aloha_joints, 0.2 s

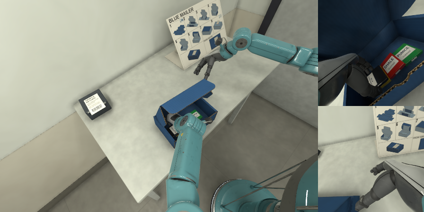R joints 56 33 -39 73 56 -68 74, 632 -212 125, 4 72 -70, 76 -48 -44, 95, tips 15 -8 124, 21 101 126, 4 102 125. L joints 75 20 -95 79 38 -54 64, 574 55 30, 1 1 -100, -97 23 -1, 54, tips 15 -10 125, 21 -80 126, 4 -79 126. Torso joints 359. Base. Camera 366 301 675, 45 -36 -82, -73 -68 -10
[1.302, 0.346, -1.654, 1.380, 0.666, -0.951, 1.124, 0.56, 0.015, -0.010, 0.125, 0.021, -0.080, 0.126, 0.004, -0.079, 0.126, 0.971, 0.571, -0.685, 1.281, 0.974, -1.189, 1.295, 0.99, 0.015, -0.008, 0.124, 0.021, 0.101, 0.126, 0.004, 0.102, 0.125, 0.359, 0.000, 0.000, 0.000]

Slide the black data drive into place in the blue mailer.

[1.301, 0.347, -1.653, 1.380, 0.666, -0.951, 1.124, 0.54, 0.015, -0.010, 0.125, 0.021, -0.074, 0.126, 0.004, -0.079, 0.126, 0.971, 0.571, -0.685, 1.281, 0.974, -1.189, 1.296, 0.99, 0.015, -0.009, 0.124, 0.021, 0.102, 0.126, 0.004, 0.103, 0.125, 0.359, 0.000, 0.000, 0.000]
